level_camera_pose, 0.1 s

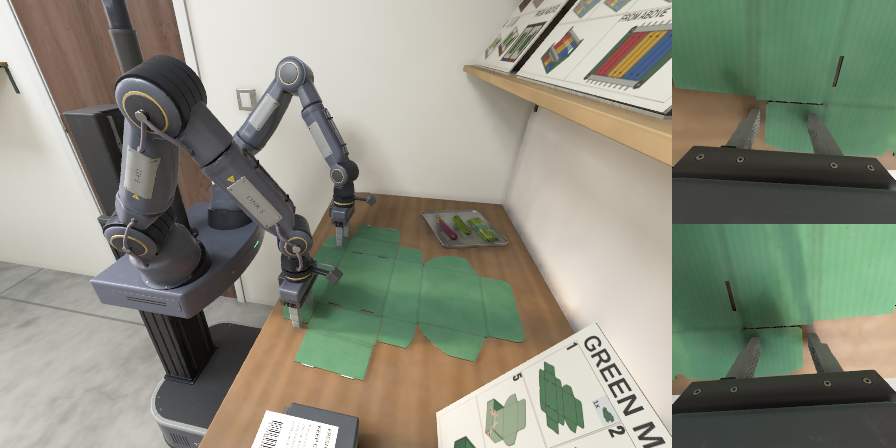R -80 547 533, 2 100 6, -30 6 -95, 60. L 22 547 862, -1 100 -5, -30 -5 -95, 60. Base. Camera 1381, 0 50 87, 100 0 0
R480637383502600506470506405060 L506637465499600495470495405060 B500500500

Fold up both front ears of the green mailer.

R481636386502600507470508405060 L505636463498600494470493405060
